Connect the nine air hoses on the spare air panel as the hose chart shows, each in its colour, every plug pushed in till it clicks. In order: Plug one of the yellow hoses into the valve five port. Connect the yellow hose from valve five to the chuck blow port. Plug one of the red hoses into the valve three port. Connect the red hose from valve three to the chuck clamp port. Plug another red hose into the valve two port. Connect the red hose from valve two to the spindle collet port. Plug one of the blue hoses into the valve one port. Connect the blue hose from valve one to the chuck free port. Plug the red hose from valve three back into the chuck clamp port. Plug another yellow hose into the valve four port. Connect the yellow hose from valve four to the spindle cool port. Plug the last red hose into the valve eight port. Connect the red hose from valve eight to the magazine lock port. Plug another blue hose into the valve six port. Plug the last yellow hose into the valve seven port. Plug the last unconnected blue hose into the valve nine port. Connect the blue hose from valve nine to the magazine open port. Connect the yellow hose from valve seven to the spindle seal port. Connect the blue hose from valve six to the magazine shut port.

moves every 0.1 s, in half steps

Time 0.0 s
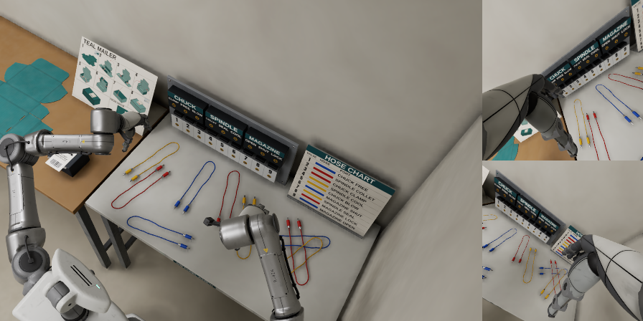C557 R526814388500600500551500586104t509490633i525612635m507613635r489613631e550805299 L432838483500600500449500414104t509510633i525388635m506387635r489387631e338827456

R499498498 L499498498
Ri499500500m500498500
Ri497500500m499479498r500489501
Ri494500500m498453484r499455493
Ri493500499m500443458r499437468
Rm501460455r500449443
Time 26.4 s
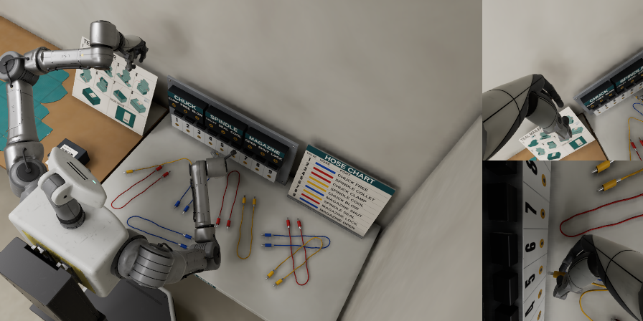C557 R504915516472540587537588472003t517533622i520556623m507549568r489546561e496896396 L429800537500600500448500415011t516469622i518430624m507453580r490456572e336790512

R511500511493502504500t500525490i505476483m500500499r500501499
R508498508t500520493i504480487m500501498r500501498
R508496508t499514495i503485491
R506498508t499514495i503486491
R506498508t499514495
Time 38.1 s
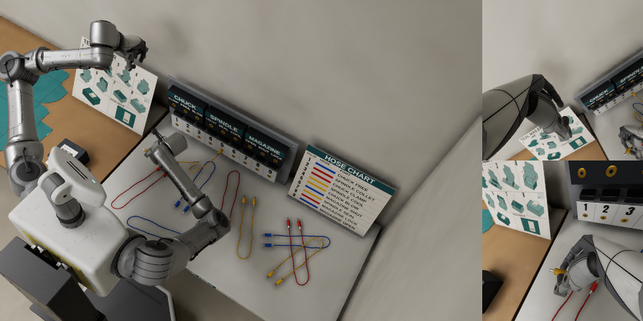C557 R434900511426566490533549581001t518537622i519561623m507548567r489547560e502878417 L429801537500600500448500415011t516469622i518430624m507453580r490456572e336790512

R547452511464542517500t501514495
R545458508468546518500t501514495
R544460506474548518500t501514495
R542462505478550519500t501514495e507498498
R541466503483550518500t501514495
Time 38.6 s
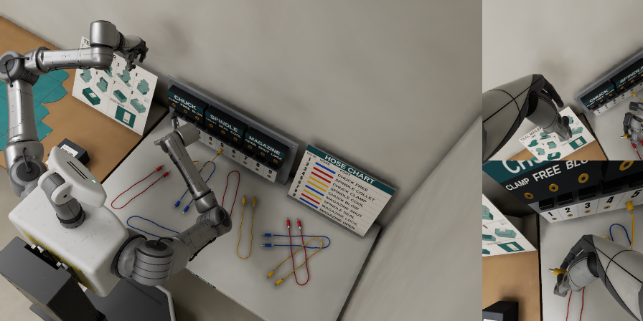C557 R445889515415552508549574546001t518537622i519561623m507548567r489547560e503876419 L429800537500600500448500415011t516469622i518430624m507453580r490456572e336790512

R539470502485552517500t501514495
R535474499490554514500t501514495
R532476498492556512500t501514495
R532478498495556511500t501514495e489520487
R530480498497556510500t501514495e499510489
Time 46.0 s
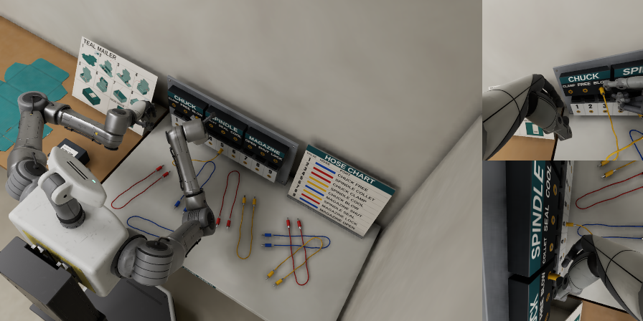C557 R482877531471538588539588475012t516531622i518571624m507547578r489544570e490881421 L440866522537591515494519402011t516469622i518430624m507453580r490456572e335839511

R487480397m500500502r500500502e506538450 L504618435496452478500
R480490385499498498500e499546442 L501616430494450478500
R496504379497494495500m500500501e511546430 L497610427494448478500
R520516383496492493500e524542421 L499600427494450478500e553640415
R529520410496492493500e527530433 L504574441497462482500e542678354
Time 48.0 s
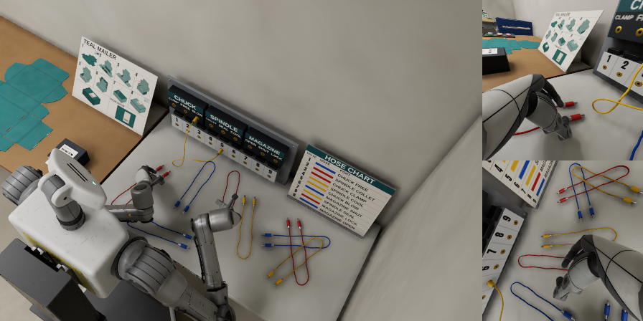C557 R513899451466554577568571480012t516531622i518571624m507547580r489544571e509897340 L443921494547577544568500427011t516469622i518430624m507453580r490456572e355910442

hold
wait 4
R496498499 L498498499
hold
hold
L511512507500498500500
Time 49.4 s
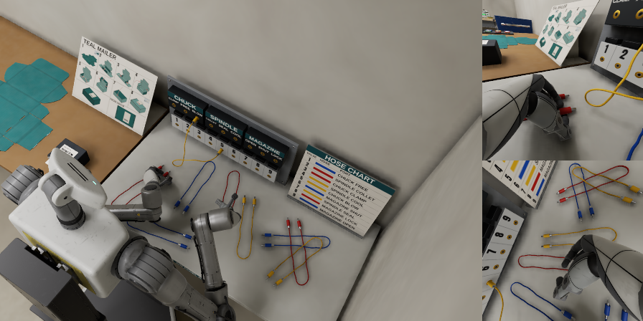C557 R513899451466554577568571480012t516531622i518571624m507547580r489544571e509897340 L450930499546577545570500428011t516469622i518430624m507453580r490456572e361909442

L503514503e502498509
hold
L498502499
hold
Lt500499500i500502500
Lt501496500i501505500
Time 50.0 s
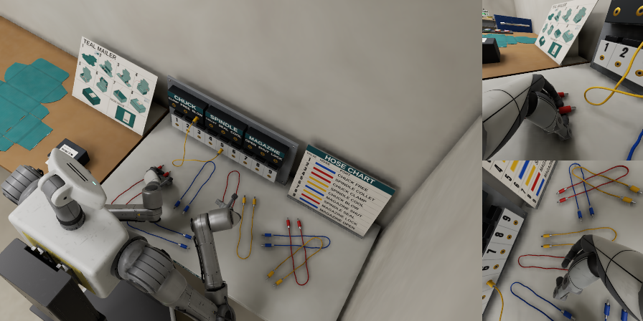C557 R513899451466554577568571480012t516531622i518571624m507547580r489544571e509897340 L450931500546577545570500428010t517468622i518430624m507453580r490456572e361909443

hold
Lt500496500i500505500
Lt501496501i500505500
Li500505500
Lt500499500i500501499
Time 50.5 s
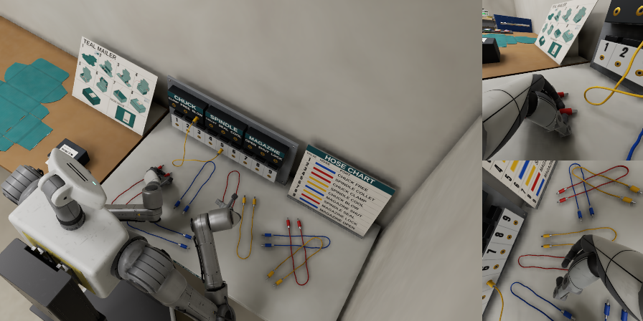C557 R513899451466554577568571480012t516531622i518571624m507547580r489544571e509897340 L450931500546577545570500428002t517463622i519436624m507453580r490456572e361909443

Lt500494498i501507497m500500498r500500498
Lt501488496i502513494m500500496r500500497
Lt502485495i503516493r500500497
Lt502485495m500500497r500500497
Lt501485495m500500497r500500497
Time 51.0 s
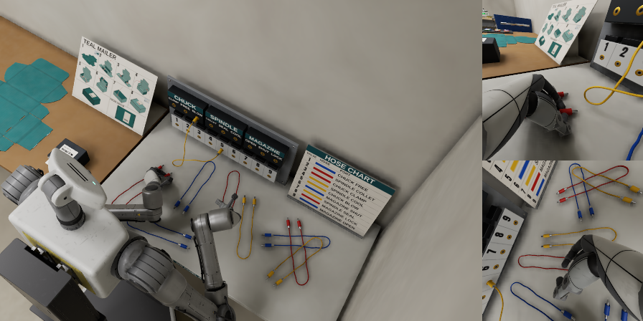C557 R513899451466554577568571480012t516531622i518571624m507547580r489544571e509897340 L450931500546577545570500428000t518463622i520439624m507453576r490456568e361909443

Lt502485495m500500497r500500497
Lt501485495m500500497r500500497
Lt501485494m500500497r500499497
Lt501485494m500500497r500499497
L498496501t501485494m500500497r500499497
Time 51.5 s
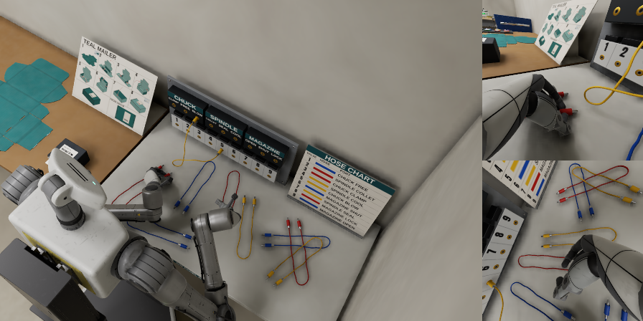C557 R513899451466554577568571480012t516531622i518571624m507547580r489544571e509897340 L450931500546577545570500428000t518462622i520439624m507453571r490455563e361909443

L499474504499500498500t501485495m500499497
L506448510495500495500t501488496i501512494r499499498
L515424521487496488500t501492497i500507496m500499498e535492518
L526414534479494480500t500493498i500506497m500499499r500498499e552488523
L538428550469490469500i501507497e563484521
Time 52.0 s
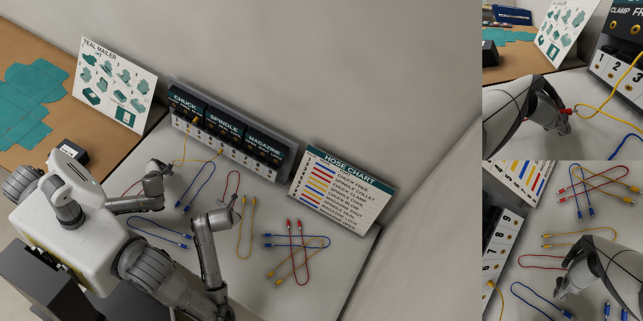C557 R513899451466554577568571480012t516531622i518571624m507547580r489544571e509897340 L454917504552576539571487430001t518463622i519438624m507452567r489454560e368908446

L546452560463488461500t501491497i502509496e567482519
L544470558462488458500t501489496i502511495e559484512
L537480547462488456500t501488496i502512494e548488505
L526488532462488456500t501487495i502513493e525492509
L521492520463490454500t501485494i503514492e507494512
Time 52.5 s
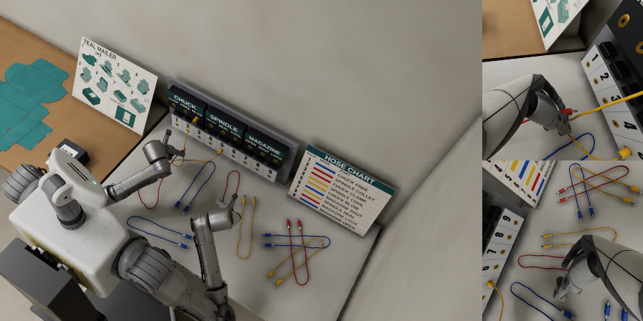C557 R513899451466554577568571480012t516531622i518571624m507547580r489544571e509897340 L466909516575562521563440450001t518462622i519439624m507451567r489453560e381904449

L518500517465490455500t501485494e502500499
L519506522467490456500t502485495e511500489
L527518537474490466500t501485495i502514493e518494501
L534526551484494477500t502485495
L531526552t501485494
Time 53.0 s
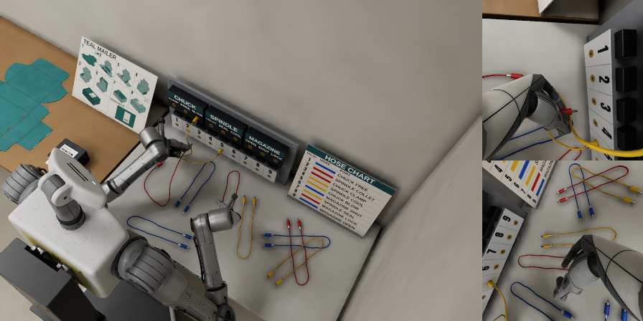C557 R513899450466554577568571480012t516531622i518571624m507547580r489544571e509897340 L474911524591539514541413474001t518462622i519439624m507451567r489453560e384903450

L523522544499498498500t502485494
L512512526500498500500t502485494
Lt502485494
Lt501487495i502513494
Lt501492497i502508496
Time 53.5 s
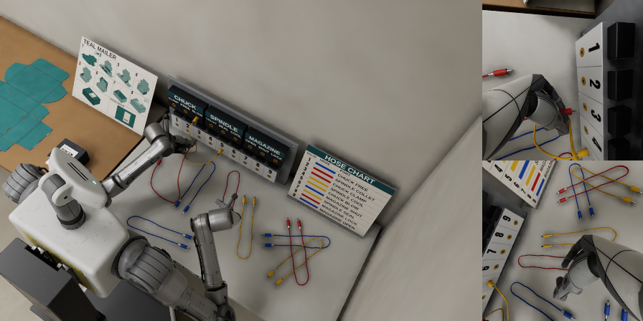C557 R513899451466554577568571480012t516531622i518571624m507547580r489544571e509897340 L478914530592537514540412475001t518462622i519438624m507451567r489453560e387901454

Lt500493498i501507497
hold
L498500501t501493498
L498500501
hold
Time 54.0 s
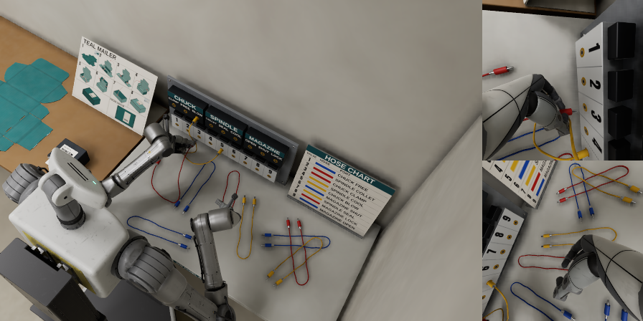C557 R513899451466554577568571480012t516531622i518571624m507547580r489544571e509897340 L478914530592538514540412475002t517463623i519438624m507451567r489453560e387901454

hold
hold
hold
hold
L501498504495496503500t501489496i502511495m500500501r500501501
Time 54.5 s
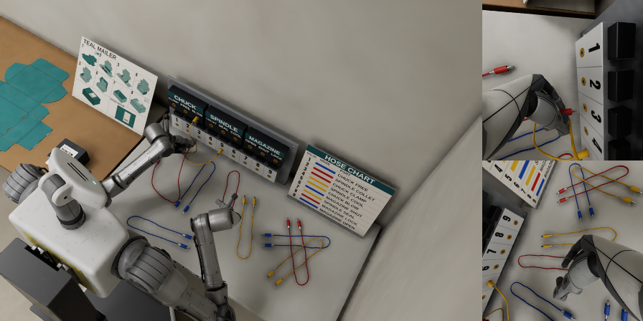C557 R513899451466554577568571480012t516531622i518571624m507547580r489544571e509897340 L478914530592538514540412475002t517463623i519438624m507451567r489453560e387901454

L502496509490492506500t502485494i503514492
L506496510490492506500t502483493i503516491e516484525
L506496510490492506500t502485494i503515492e508484531
L503496511t501485494e502484532
L503496511498498501500t502485494r500500499e499488527
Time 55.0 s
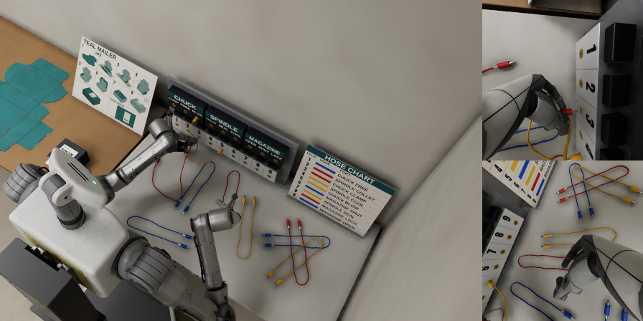C557 R513899451466554577568571480012t516531622i518571624m507547580r489544571e509897340 L480914533589543517545412484001t518462622i522439624m507451568r489454561e389897460

L504498509t501485494m500500499e501490519
L504500509t502485494
L504498509t502485494
L502496509t502485494
L502496507500500500500t502482493i501517491
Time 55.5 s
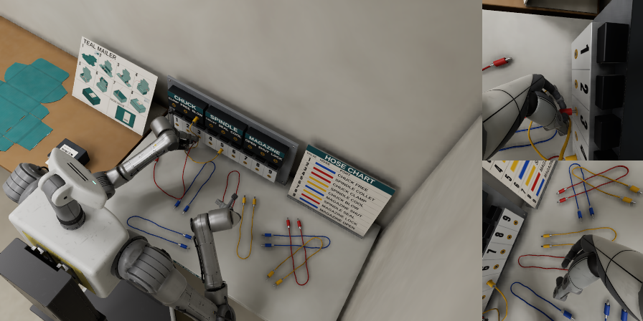C557 R513899450466554577568571480012t516531622i518571624m507547580r489544571e509897340 L481914536589543517545412485001t518462622i522439623m507451567r489454560e390896462

L501498504t502479491i501519489
Lt503476489i504522486
Lt503473487i505524484
Lt504470485i506526482
Lt504469484i506527481
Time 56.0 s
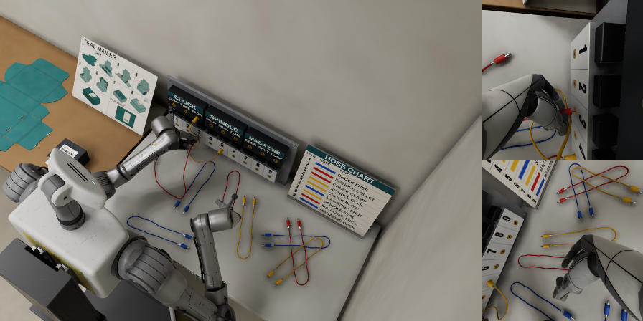C557 R513899450466554577568571480012t516531622i518571624m507547580r489544571e509897340 L481914536589543517545412485000t518462622i519440623m507451567r489454560e390895463

Lt504469484
Lt504469484
Lt504469484
Lt504469484
L498500506t504469484
L500500508t504469484
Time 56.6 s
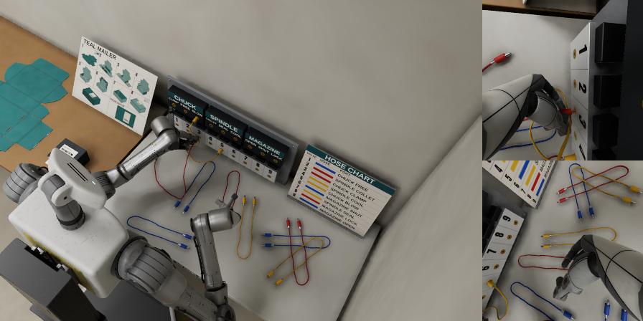C557 R513899450466554577568571480012t516531622i518571624m507547580r489544571e509897340 L481914536589543517545412485000t518462622i519440623m507451567r489454560e390895463

L503500513t504469484
L503500513t504469484
L505500514t504468484
L506500516t504469484
L507500519t504469484
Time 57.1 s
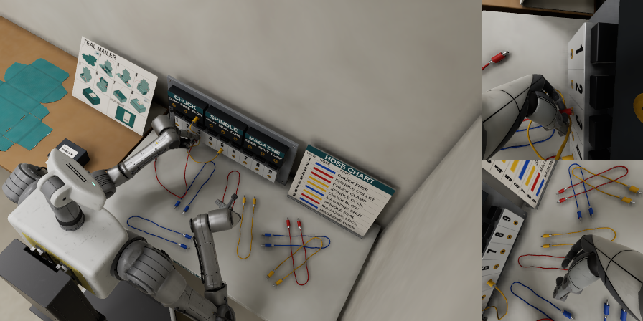C557 R513899450466554577568571480012t516531622i518571624m507547580r489544571e509897340 L482914537589543517545412484001t518462622i519440623m507451567r489454560e391894464

L509500519t504469484
L506500516t504469484
L507500519t504469484
L507500519t504469484
Lt504469484
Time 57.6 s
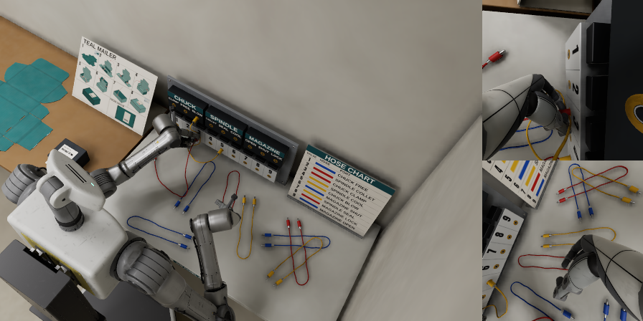C557 R513899450466554577568571480012t516531622i518571624m507547580r489544571e509897340 L483914538589543516545412484001t518463622i519440623m507451567r489454560e392893465

Lt504469485
Lt504469485
Lt504469485
L505500512t503474489i505521486m500500502r500500502
L502500507t501490496i502507495m500504505r500501506
L500500506t499503500i499493500m500501510r500504508
Lt499506500i499490501m500500510r500503508
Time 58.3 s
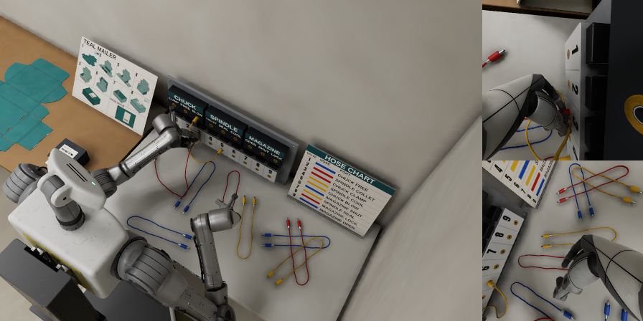C557 R513899451466554577568571480012t516531622i518571624m507547580r489544571e509897340 L483914539589543517545412484000t517463621i520439622m507454573r489456566e392893465

Lt499507501i498489502m500499507r500501506
Lt499506501i499495501m500500502
Lm500500501
L498496499t499504501i500501500m500500501
L485490496
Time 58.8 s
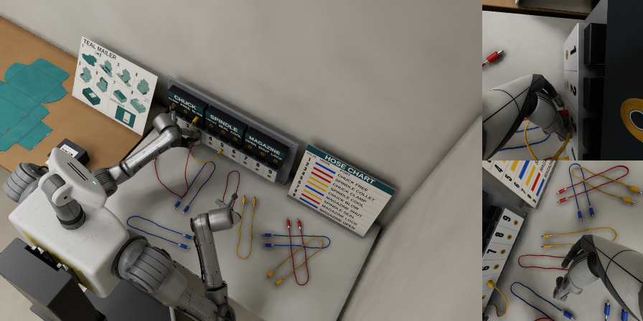C557 R513899451466554577568571480012t516531622i518571624m507547580r489544571e509897340 L483914539589543517545412485012t516470622i518429623m507453580r489457571e392893465

L463482492
L443476480t500500501e463520490
L430472466t500499500e453526481
L422474445t500498500e449534465
L414478429500502500500e443540449
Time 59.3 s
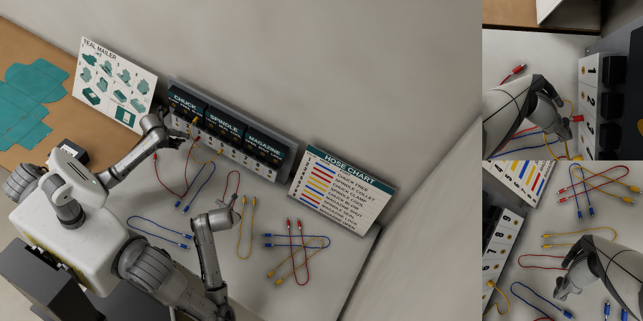C557 R513899451466554577568571480012t516531622i518571624m507547580r489544571e509896340 L468908532589543517546412485013t516471623i518430623m507453580r489457571e382899460

L406480426505508504500t500498499e418536465
L396480434511514507500e381522494
L384480445516520511500e368512503
L377478456519524514500e374504496
L376478462521528514500e373496494
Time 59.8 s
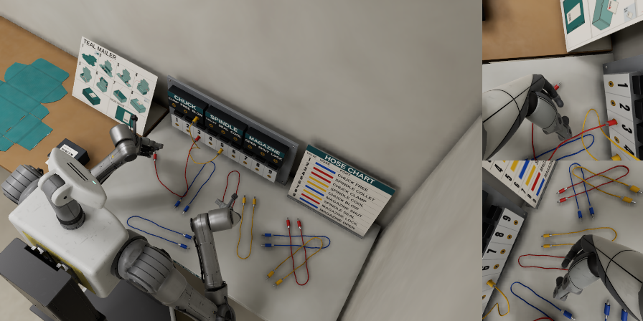C557 R513899451466554577568571480012t516531622i518571624m507547580r489544571e509897340 L441903517587548512549419469011t516469622i518430623m507453580r489457571e354906454

L380476463523528515500e363486493
L399480468520522510500e383482488
L426484475515516506500e415484485
L458492486507510504500
L483496493
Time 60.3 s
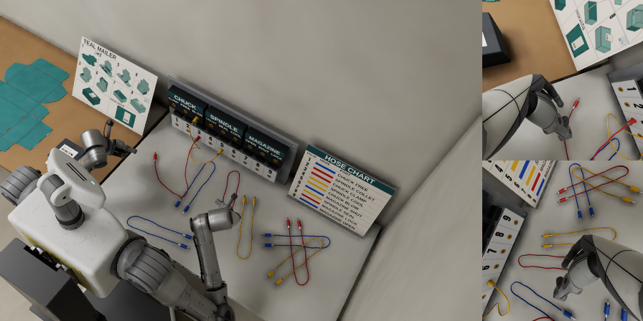C557 R512899451466554577568571480012t516531622i518571624m507547580r489544571e509897340 L418899509584554505549429449011t517469622i518430623m507453580r489457571e329902451

hold
hold
hold
hold
hold
L501498498
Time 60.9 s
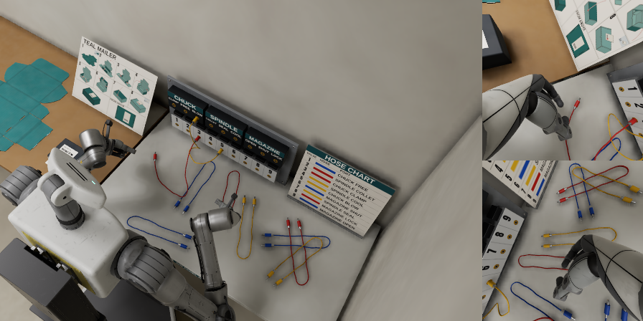C557 R513899451466554577568571480012t516531622i518571624m507547580r489544571e509897340 L418899509584554505549429449011t517469622i518430623m507453580r489457571e328902451

hold
hold
hold
B499502500
B495512500
B489527499
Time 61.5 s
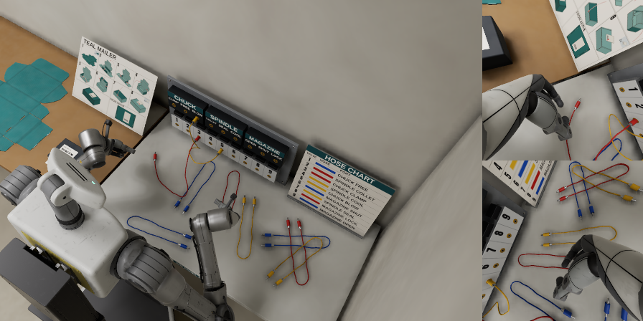C557 R511900451466554577567571480012t516531622i518571624m507547580r489544571e507897340 L416899509584555505549429449011t517469622i518430623m507453580r489457571e326902451

B484540499
B481548499
B479551499
B481547499
B485537500
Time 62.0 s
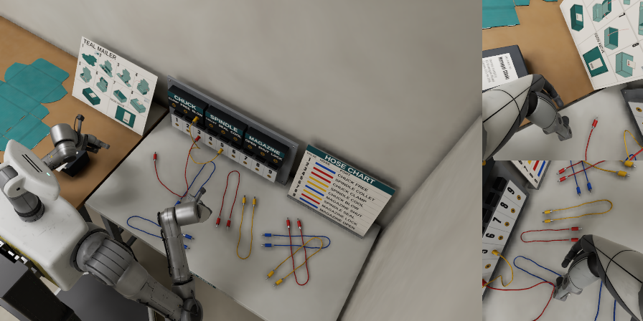C557 R483899455467554577568570480012t516531622i518571624m507547580r489544571e482897344 L389899514584554505548429449011t517469622i518430623m507453580r489457571e302902456

B490523500
hold
hold
hold
hold
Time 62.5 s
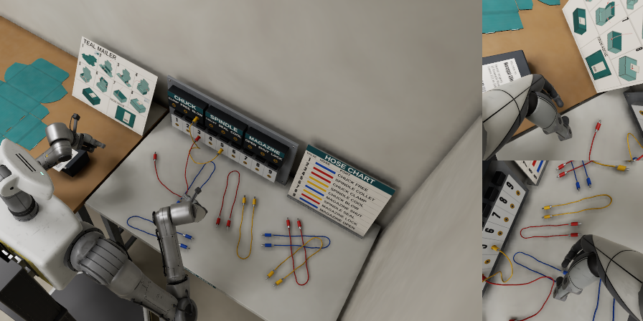C557 R481899456467554577567571480012t516531622i518571624m507547580r489544571e476897345 L386899514584554505549429449011t517469622i518430623m507453580r489457571e296902457

hold
hold
hold
hold
hold
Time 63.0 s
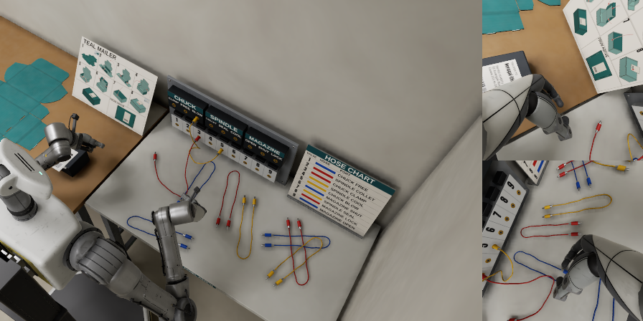C557 R480899456467554577568571480012t516531622i518571624m507547580r489544571e475897345 L386899515584554505549429449011t517469622i518430623m507453580r489457571e295902457

L499498498
R496498499
R486500515498498493500
R469504537496494484500
R445510564493488473500
R427514586491484464500e501506608
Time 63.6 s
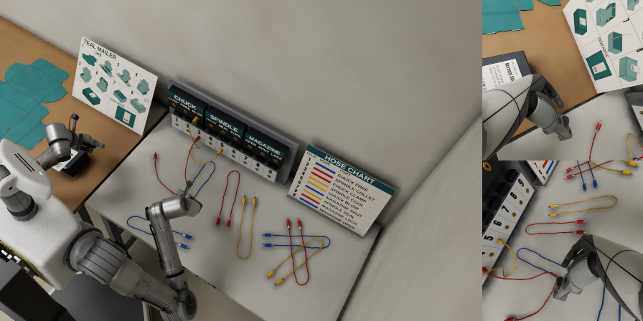C557 R474901463469560574576563481012t516531622i518571624m507547580r489544571e475898354 L386899514584554505549429449011t517469622i518430623m507453580r489457571e296902457

R415514597492482461500e495502623
R413516598493482459500e486498625
R413518596495482457500e479494621
R415520597497482458500e474488617
R415524597497482460500e467484611
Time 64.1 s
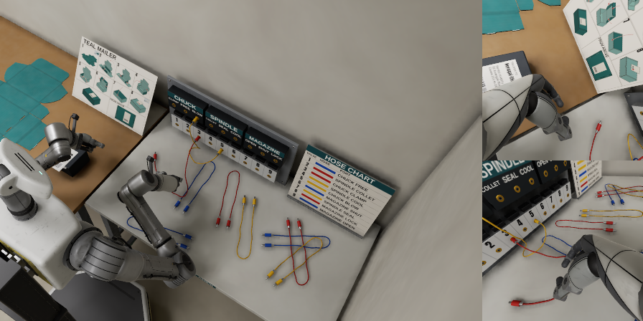C557 R453906489484573566596528492012t516531622i518571624m507547580r489544571e472897386 L385899514584554505549429449011t517469622i518430623m507453580r489457571e296902457

R418526596499482460500e461480605
R429536586501486467500e459482588
R446546574501488473500
R468548557500492484500 L501498498
R486544537502496494500
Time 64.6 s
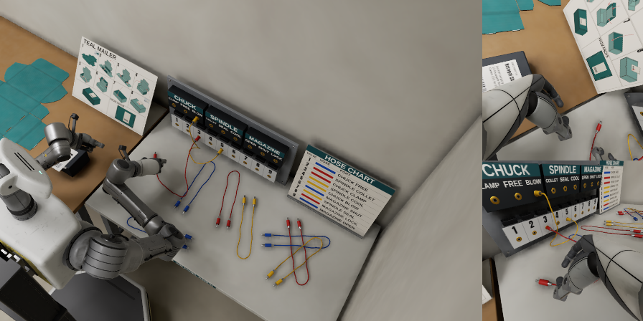C557 R437916511498577564600500503012t516531622i518571624m507547580r489544571e461893408 L385899515584554505549429449011t517469622i518430623m507453580r489457571e295902457

R497532518
hold
hold
hold
hold
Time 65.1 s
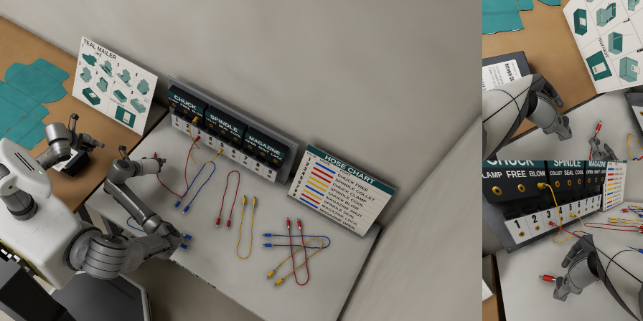C557 R436921513498576564600500504012t516531622i518571624m507547580r489544571e460893408 L385899515584554505549429449011t517469622i518430623m507453580r489457571e295902457

hold
hold
R503500497
hold
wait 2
R500510515500498500500
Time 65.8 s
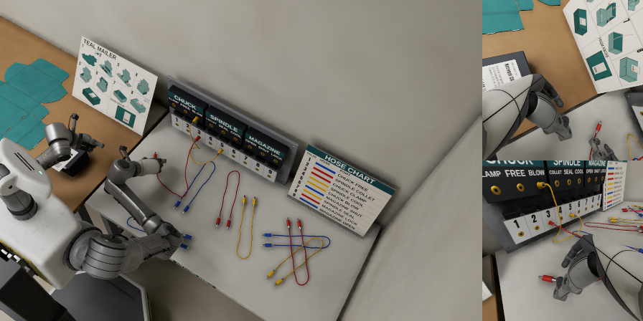C557 R436921513498577564600500504012t516531622i518571624m507547580r489544571e460893408 L385899515584554505549429449011t517469622i518430623m507453580r489457571e295902457

R502524532e494488523
R501534540500498500500
R501536540500498500500
R499532527500498500500
R500524515
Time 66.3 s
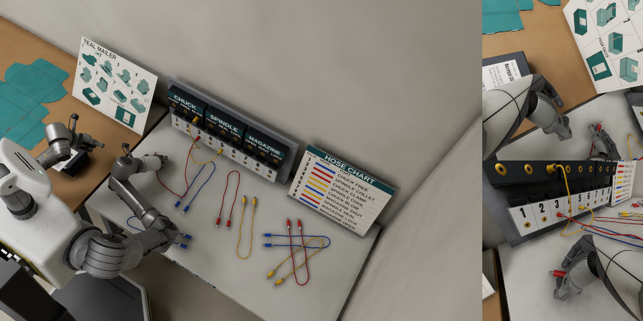C557 R436930523497577564600500505012t516531622i518571624m507547580r489544571e456891414 L385899515584554505549429449011t517469622i518430623m507453580r489457571e295902457

R501514504
hold
hold
hold
Rt500503500i500497500
Rt500504500i500495500
